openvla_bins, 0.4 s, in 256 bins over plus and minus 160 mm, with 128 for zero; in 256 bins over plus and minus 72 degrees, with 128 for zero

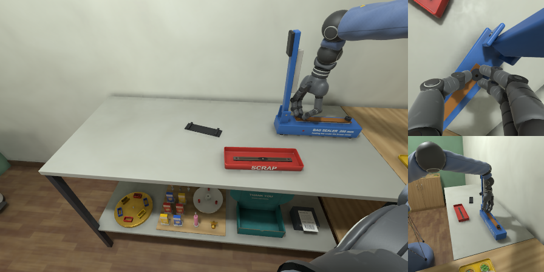R 443 -103 865, -4 76 65, -48 -59 65, 12, tips 0 -20 176, 15 16 178, -15 14 178. Camera 591, 0 -76 -65

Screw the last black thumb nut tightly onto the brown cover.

127 128 128 129 111 113 33 128 119 130 128 137 130 128 137 131
